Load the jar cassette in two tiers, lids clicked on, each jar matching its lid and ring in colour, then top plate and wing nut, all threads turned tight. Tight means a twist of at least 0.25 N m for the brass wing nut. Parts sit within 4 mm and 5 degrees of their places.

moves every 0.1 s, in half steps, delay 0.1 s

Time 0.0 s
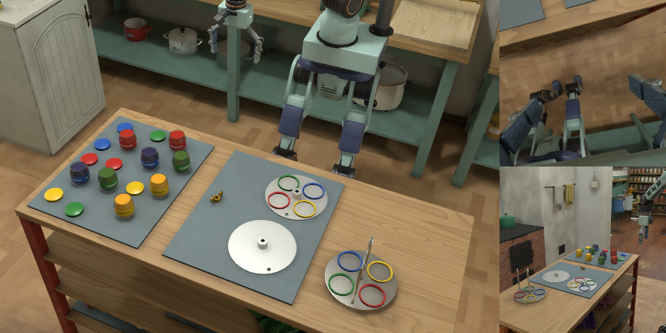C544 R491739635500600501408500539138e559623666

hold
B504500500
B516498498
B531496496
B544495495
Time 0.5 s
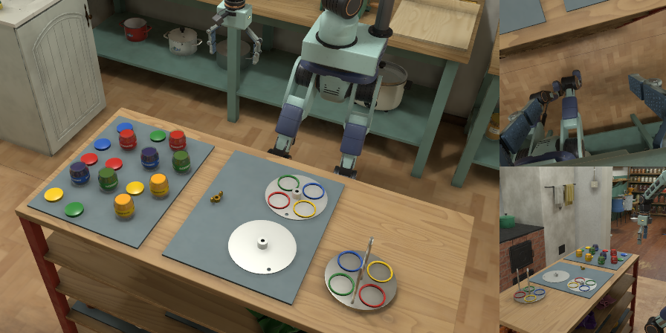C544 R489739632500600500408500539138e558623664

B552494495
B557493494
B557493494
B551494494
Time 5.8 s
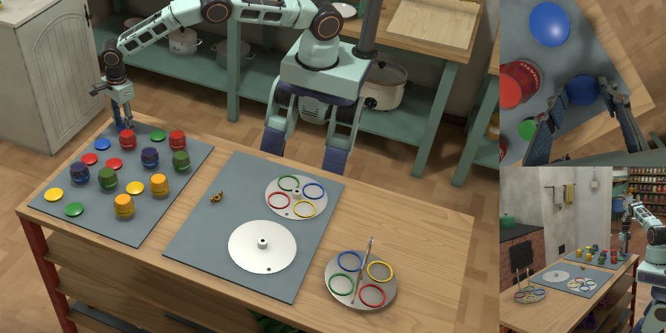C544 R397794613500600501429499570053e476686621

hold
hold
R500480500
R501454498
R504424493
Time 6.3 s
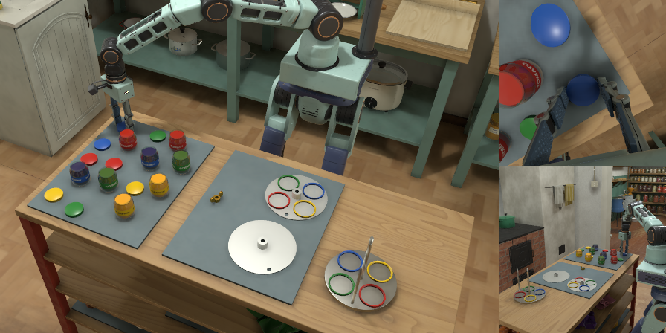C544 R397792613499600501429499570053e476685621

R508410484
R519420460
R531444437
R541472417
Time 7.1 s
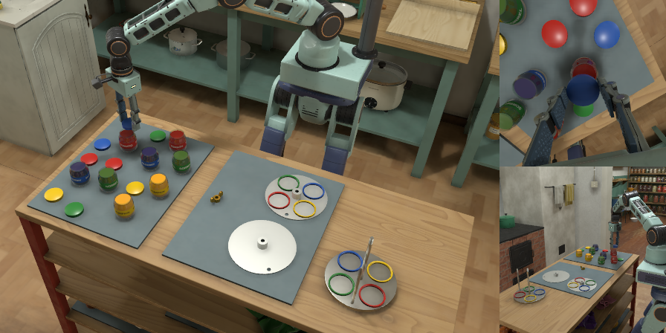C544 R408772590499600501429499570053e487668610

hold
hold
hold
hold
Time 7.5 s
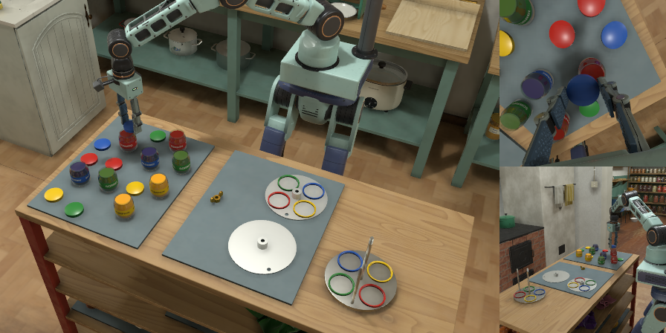C544 R409772588500600501429499570053e488668609

R513500482
R527500463
R544500440501500498500
R553502429
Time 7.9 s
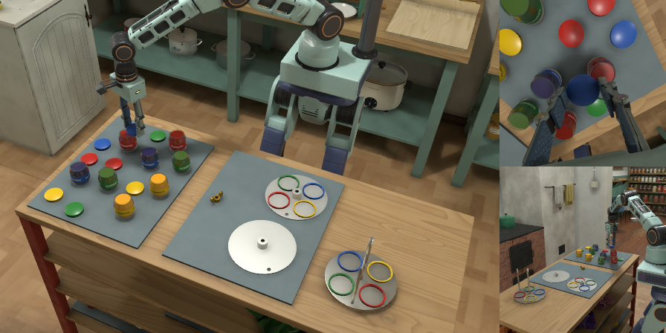C544 R413772583500600501429499570053e489666607

R552508431
R544514443
R527524467
R511530486
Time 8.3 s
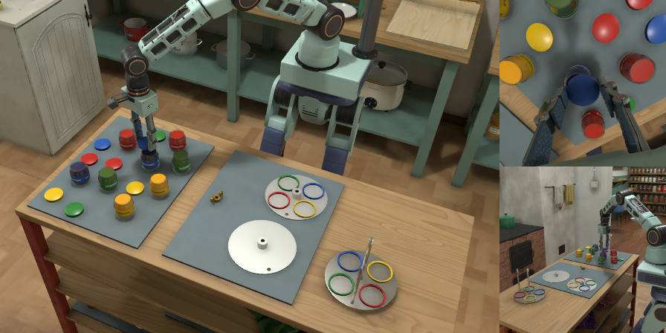C544 R423774569500600501429499570053e495664599

R502530497
R500526500
R502524501
R502522501
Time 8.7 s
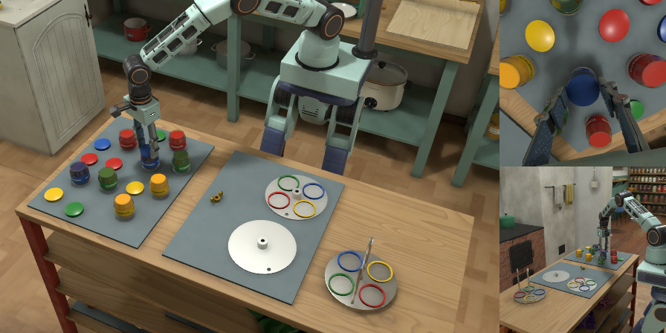C544 R424781568500600501429500570053e494667598

R502518501e501510491
hold
hold
hold
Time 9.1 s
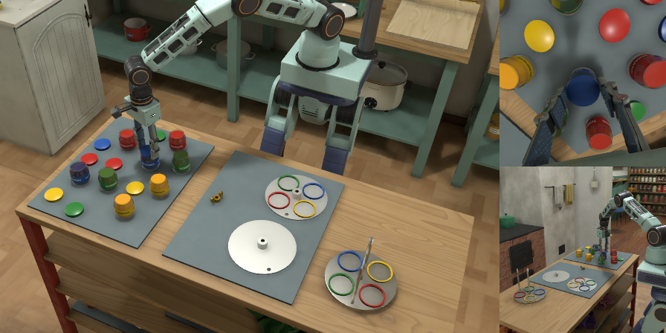C544 R424781568500600501429500570053e495668597

R501508498
R501502498501498498510
R501500498500498500509
R501500498500500500500
R500498500
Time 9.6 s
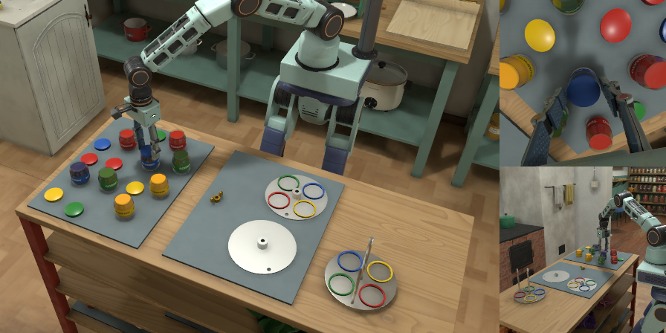C544 R424781568500600501428499570062e495668597

R499498502
R499486502
R502476501
R502480501
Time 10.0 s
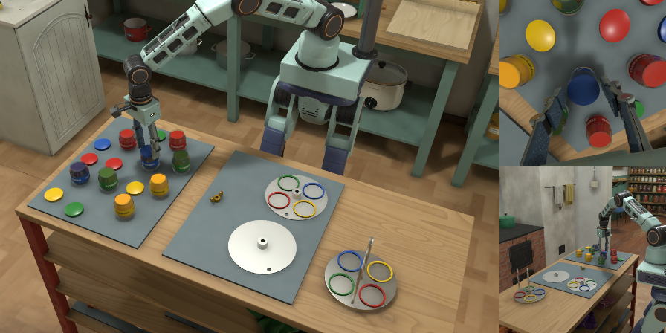C544 R424779568500600501428500570062e495667597

hold
R499498502
R500500500500500500478
R500500500
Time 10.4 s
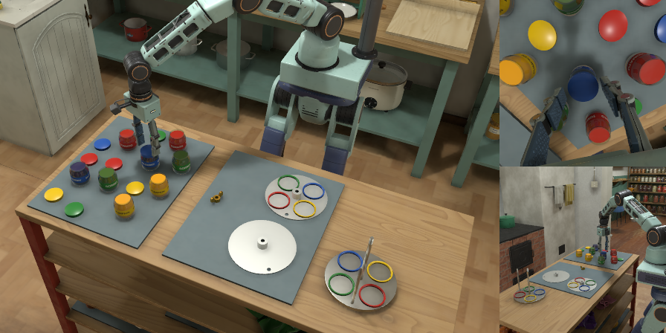C544 R424777569500600501428499570062e496666597

hold
hold
hold
hold
hold
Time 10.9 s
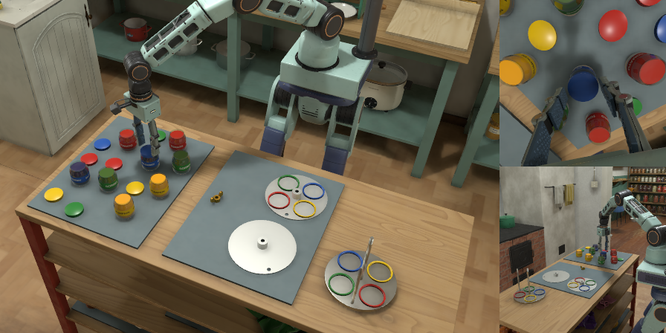C544 R424777568500600501428499570053e496666597

hold
hold
R500504500
R500508500
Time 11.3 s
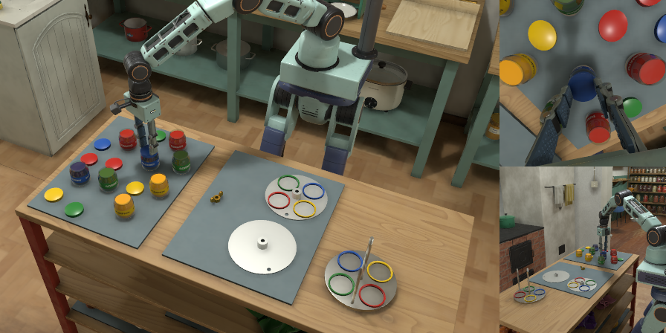C544 R424777568500600501428499570040e496666597

R500510500
R500512500
R502522501
R503534502
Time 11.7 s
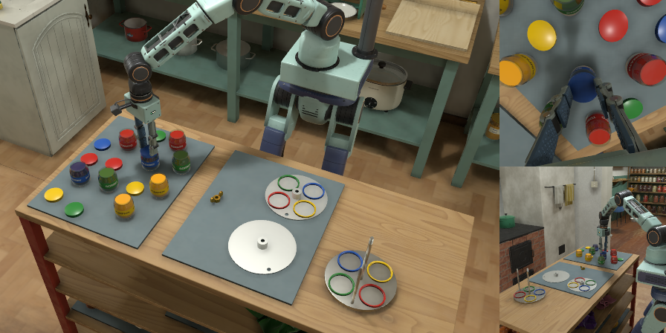C544 R424778568500600501428499570040e495666597

R503536502
hold
hold
R502514501
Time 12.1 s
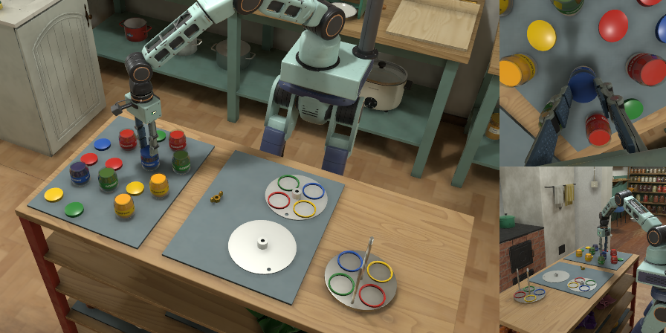C544 R424779569499600500428499570041e495666597

R500498500501500498523
R500494500
hold
hold
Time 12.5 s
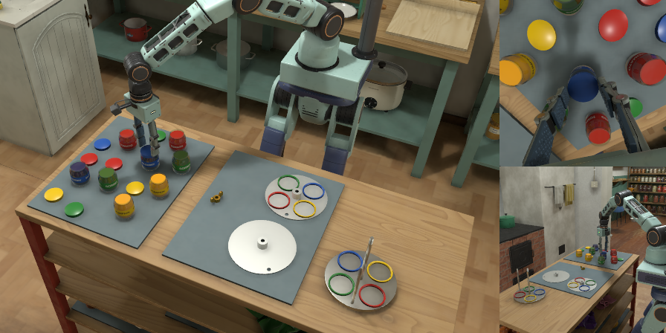C544 R424778569500600501428499570059e496666598

hold
hold
R500502500
R500512500
R500522500
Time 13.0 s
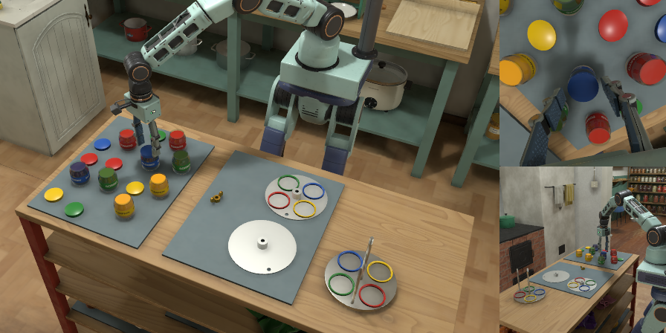C544 R424778569500600501428499570065e496666598

R500520500
R500510500
hold
hold
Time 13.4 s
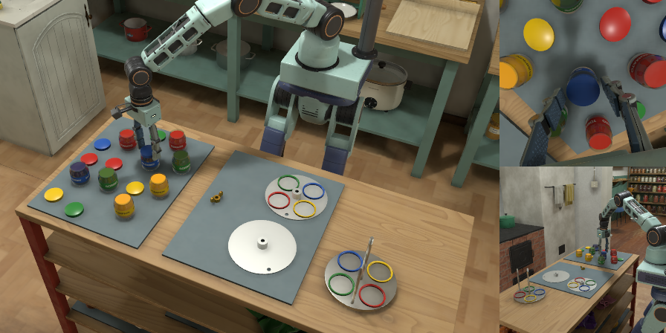C544 R424781569500600501428499570065e495668597

R500500500500500500475
hold
hold
hold
hold
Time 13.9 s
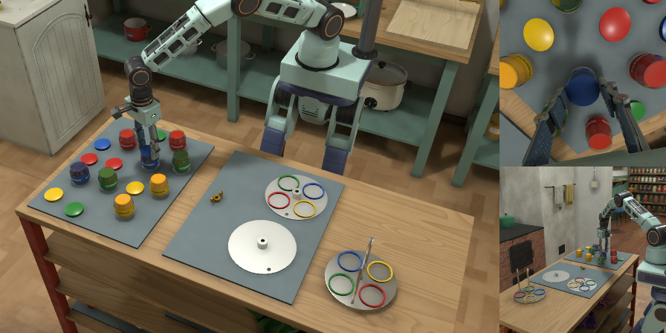C544 R424781569500600501428499570053e495668597

hold
R501488498
R501466498500498500500
R510440492500494500500
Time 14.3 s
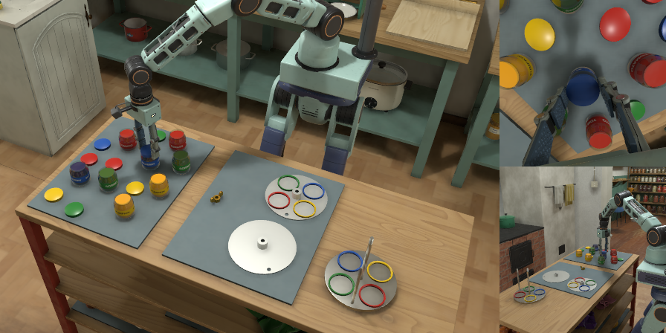C544 R424780568500600501428499570053e495667597

R528418482500490500500
R550418467500488500500
R569434455500488500500
R582456447501488498500
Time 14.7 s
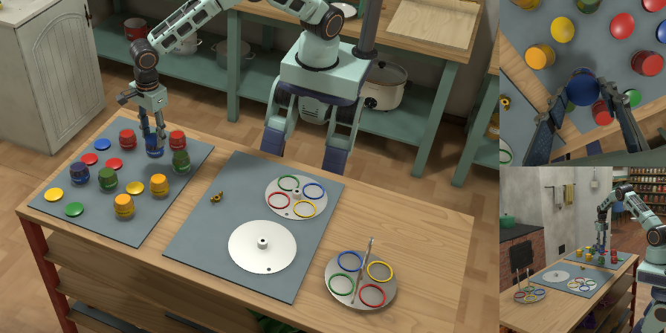C544 R432764563500600500423499564053e502657598

R589474442501486498500
R592486441501486498500
R593492440500486500500
R593496440500488500500
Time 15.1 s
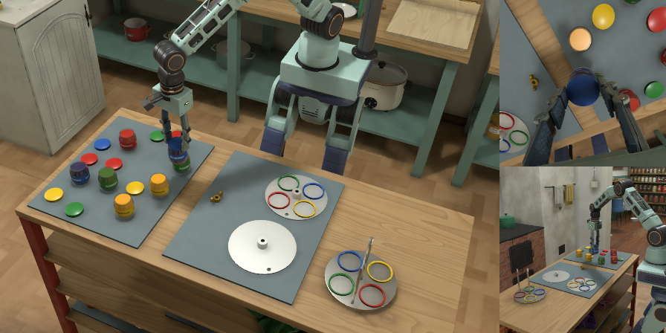C544 R451759551500600501417499556053e514648595

R592498441501488498500
R593498440499486497500
R593500440499486497500
R592498441500488500500
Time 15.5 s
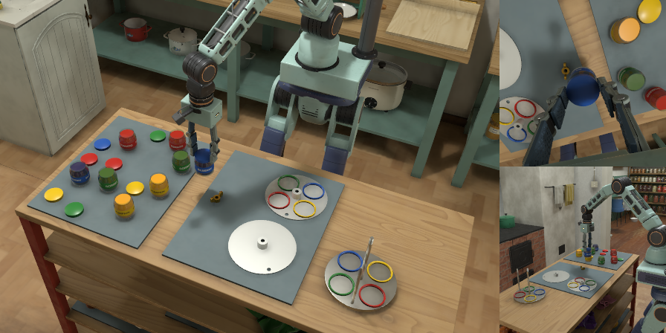C544 R472759537500600501412500547053e524645592

R592500441500488500500
R593498440498486499500
R590498440498486499500
R591498438500486500500
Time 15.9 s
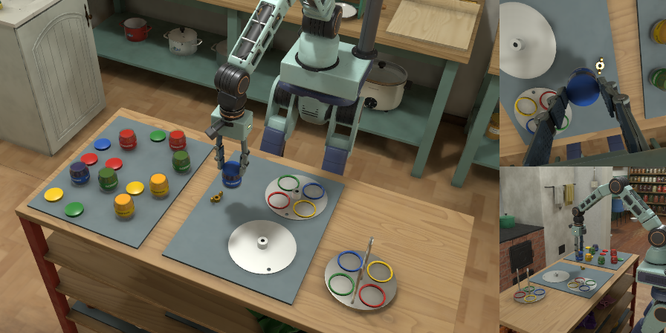C544 R492759524500600501408500538053e533644587

R593500440500488500500e544510470
R592500441500488500500
R592498441498486499500
R595500441498486499500
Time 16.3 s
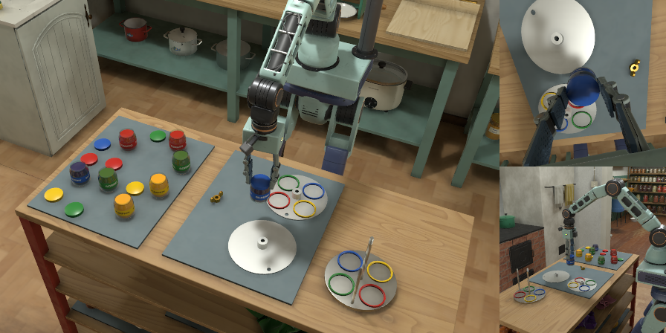C544 R512759511500600501404499529053e542646582

R593498440500486500500
R593498440500488500500
R592498441498488499500
R592500441498486499500
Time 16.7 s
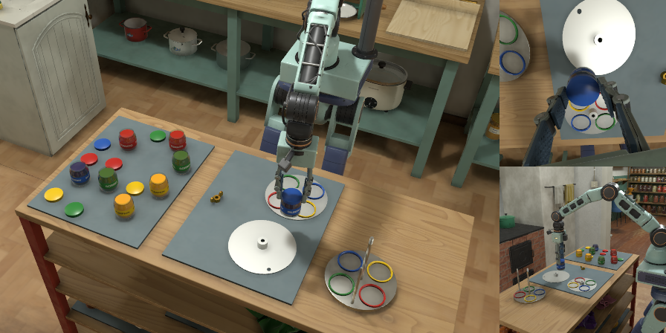C544 R532759497499600501402499520053e550651575

R590500440498486499500
R592504441498488499500
R592508441498488499500
R586518443500486500500
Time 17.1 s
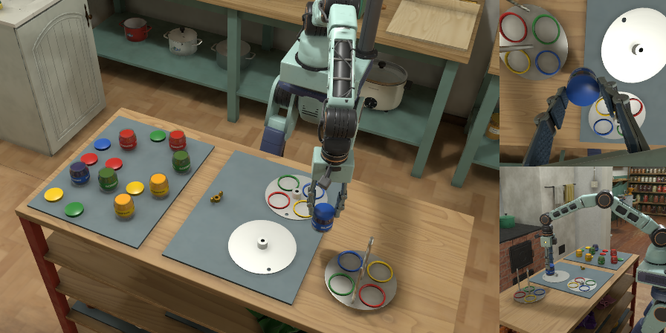C544 R552759485500600501400499510053e557660568

R584530443500486500500
R568540454498488499500
R543544472497492498500
R518534485497496498500
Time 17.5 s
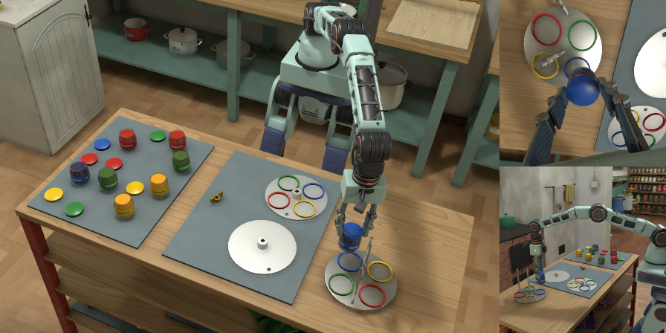C544 R568767474499600501400499500053e565677560

R506514494498498499500
hold
hold
hold
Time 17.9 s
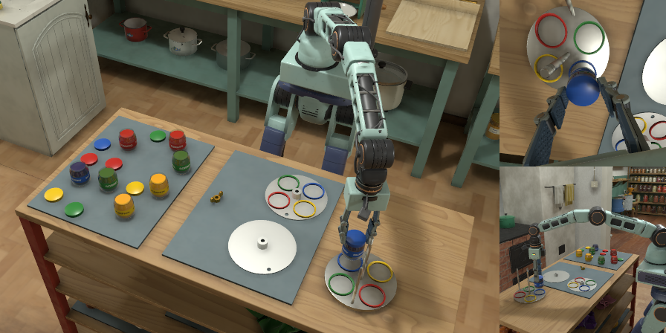C544 R570770473500600500400500499053e566681558

hold
R500514500
R501530498
R501536498
R501530498499500502500
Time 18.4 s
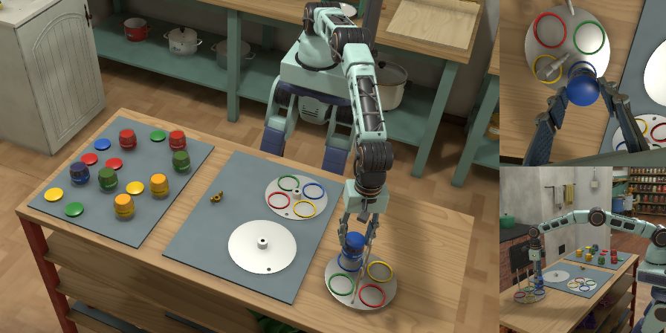C544 R570773473500600500400500499053e566683558

R500522500
R499516502
R500510500
R500506500
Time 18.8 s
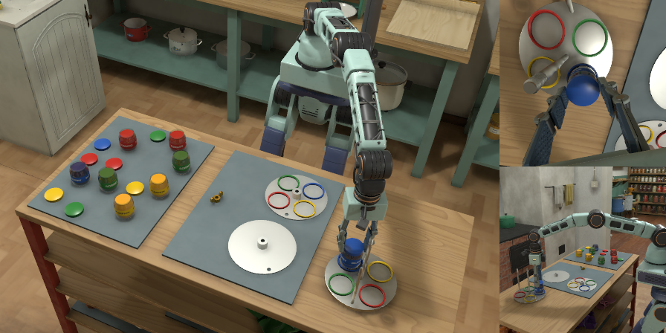C544 R570779472499600500400499499053e566685557

hold
R500500500
hold
hold
R500500500500500500514
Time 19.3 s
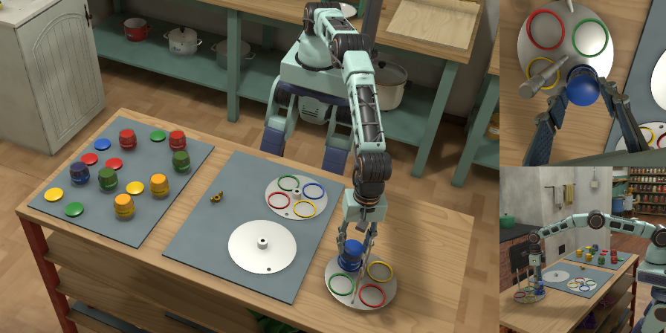C544 R570780472499600500400499499053e566686557

hold
hold
hold
hold
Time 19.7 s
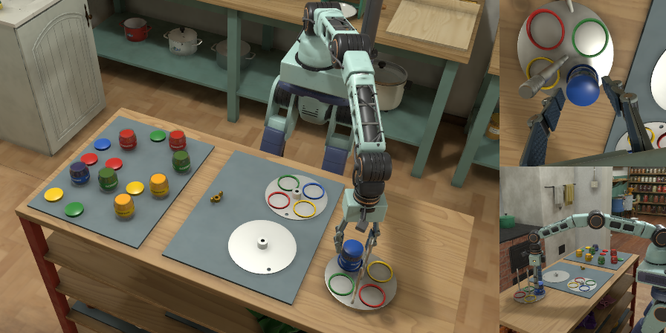C544 R570780472499600500400499499067e566686557

hold
R499490502
R499472502
R482462510500504500500
R455468524500508500500
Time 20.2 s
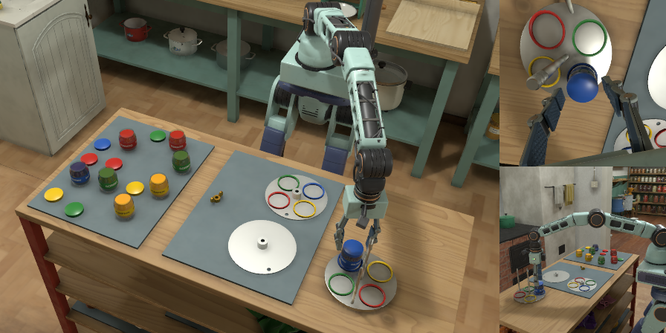C544 R570776473499600500400499499067e566684557

R428478538499512502500
R410490548499516502500
R402498553497518501500
R400500554497516501500
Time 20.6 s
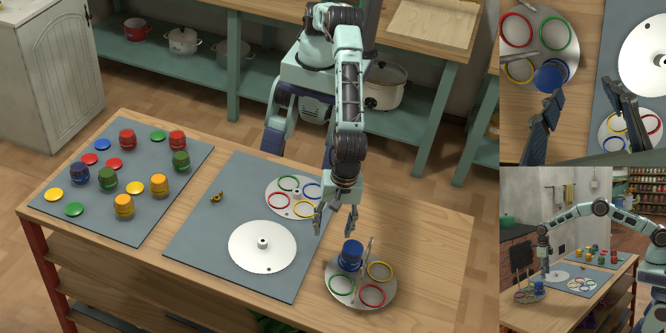C544 R553772482498600499400498510067e560670562

R400498554499516502500
R400500554499518502500
R400500554499518502500
R400500554499516502500
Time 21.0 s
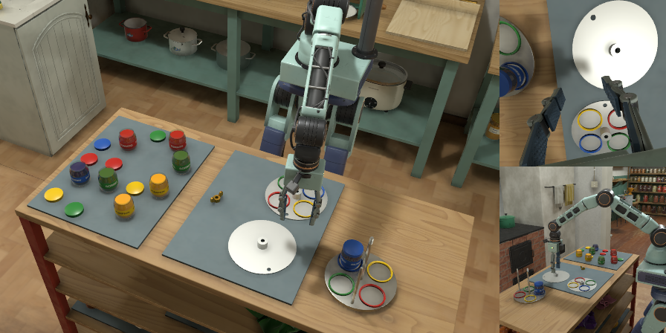C544 R531772494497600497403498522067e551659569

R401500552498516503500
R400500554498518503500e469480521
R400498554499518502500
R402500553499516502500
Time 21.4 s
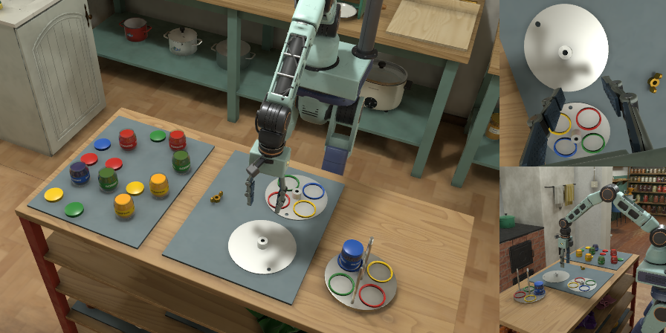C544 R509772505495600496406497535067e543653575

R400500554499516502500
R400500554497516501500
R400500554496516502500
R400500554498518503500
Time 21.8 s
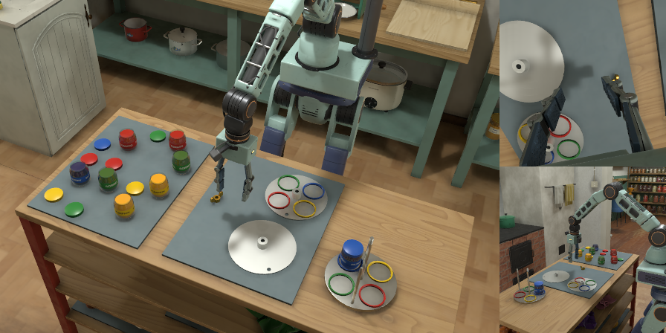C544 R488772517494600494411498546067e533651580

R400500554499518502500
R398500553499516502500
R400500554498516503500
R400500554496518502500
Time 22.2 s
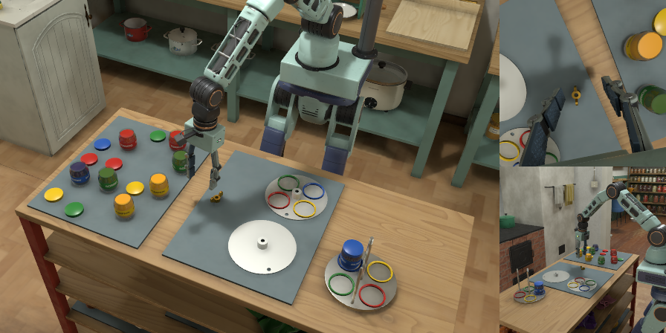C544 R465772529492600494418497557067e523652584

R402500553497516501500
R400500554499516502500
R400500554498518503500
R400500554496518502500
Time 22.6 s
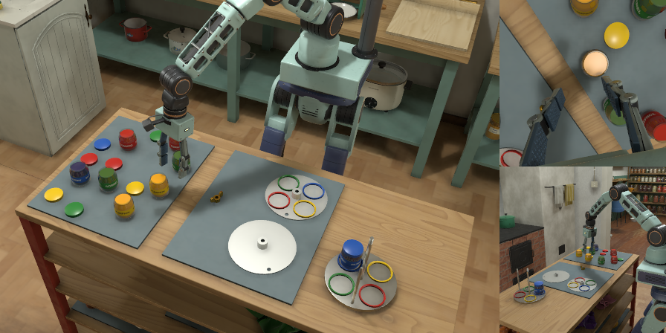C544 R444772541491599493426497567067e512655589

R398500555496516502500
R400500554498516503500
R402500553498516503500
R400500554496518502500
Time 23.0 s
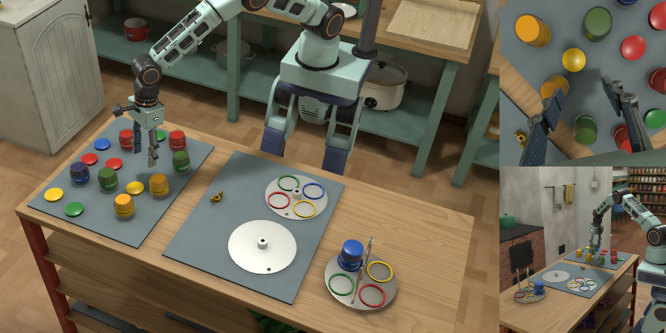C544 R422772553488599493435498576067e501662594

R400504554496518502500
R402508553498516503500
R419516544499514502500
R444526531497512501500
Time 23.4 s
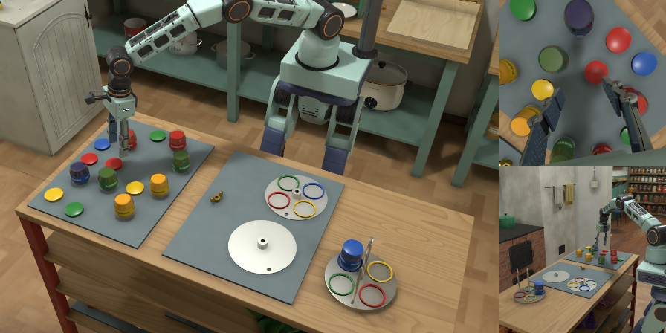C544 R401773565486599493445499584067e489674600

R469526516
R489514507
R499502502501500503500
hold
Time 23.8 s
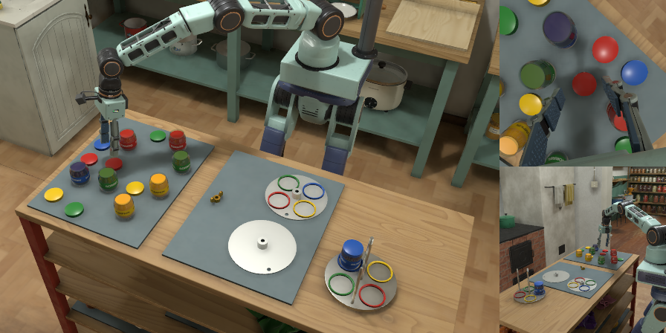C544 R395778568486599492449500586067e483683603

hold
R500518500
R500536500
R501550498
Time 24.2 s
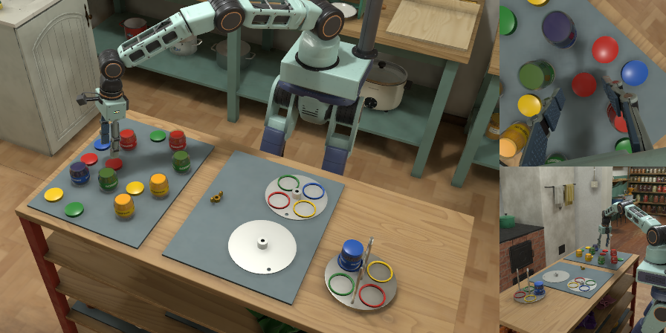C544 R395780568485599492449499586067e484683603

R501554498
R500548500
R500536500
R498522499
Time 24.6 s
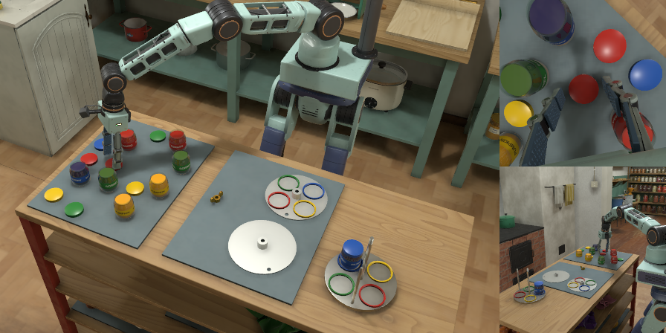C544 R395790568485599492449499586067e482689602

R500516500
R500510500
R500506500
R500504500
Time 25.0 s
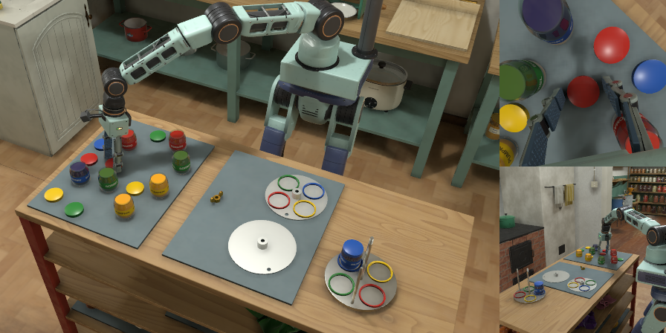C544 R395794568485599492449499586067e482692602

hold
R500500500500502500473
hold
hold
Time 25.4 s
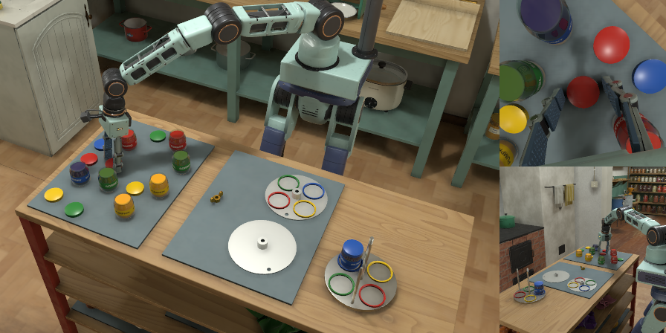C544 R395794568485599492449499586065e482692602

hold
hold
hold
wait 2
R502482501
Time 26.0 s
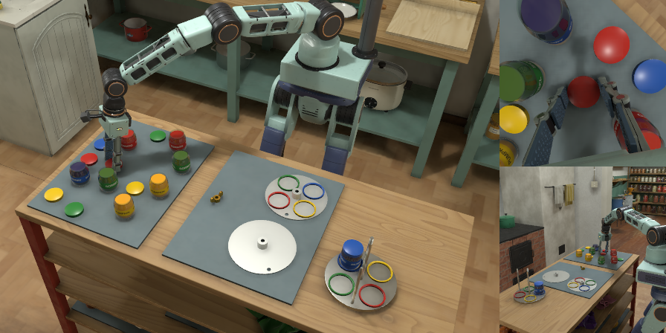C544 R395794568485599492449499586053e482692602

R503460502
R508434510
R519422523
R530424544e529406513
